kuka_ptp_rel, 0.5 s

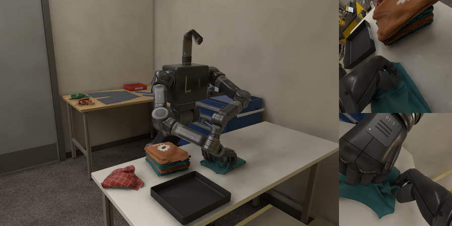R joints 56 32 -65 58 117 -67 -87, 515 -139 834, -1 26 -97, -4 97 26, 0, tips 17 43 122, 22 58 125, 4 57 125, -13 52 122, -28 54 110. L joints 71 -3 -96 72 76 -57 -8, 396 -151 834, -3 25 -97, -10 96 26, 0, tips 16 -43 122, 21 -58 125, 4 -56 124, -13 -53 122, -28 -55 109. Torso joints 343. Base. Camera 1303 -1109 1482, -77 57 -29, 59 80 2

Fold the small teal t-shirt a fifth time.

R: PTP_REL {A1 -0.03, A2 -0.09, A3 0.16, A4 -0.86, A5 0.16, A6 -0.43, A7 -0.72}
L: PTP_REL {A1 -2.26, A2 -0.36, A3 2.66, A4 0.29, A5 -3.14, A6 -2.12, A7 0.33}
